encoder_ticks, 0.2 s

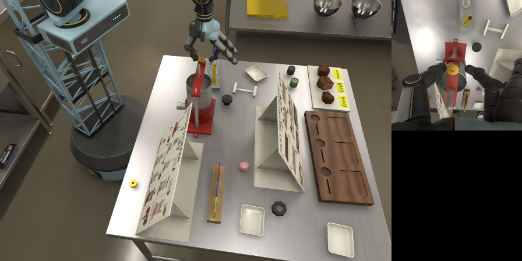R joints -10 28 4 111 -3 42 -10, 650 140 278, -1 0 -100, 90 43 -1, 42, tips 0 -36 177, 30 124 157, 0 29 178, -30 124 157. Torso joints 567. Base. Camera 1127 -637 1024, -33 48 -81, 84 54 -2
1936,2363,2097,3307,2017,2530,1939,42,0,-36,177,30,124,157,0,29,178,-30,124,157,567,0,0,2048

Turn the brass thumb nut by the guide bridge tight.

1930,2339,2099,3348,2017,2509,1947,37,0,-31,176,30,124,157,0,29,178,-30,124,157,567,0,0,2048
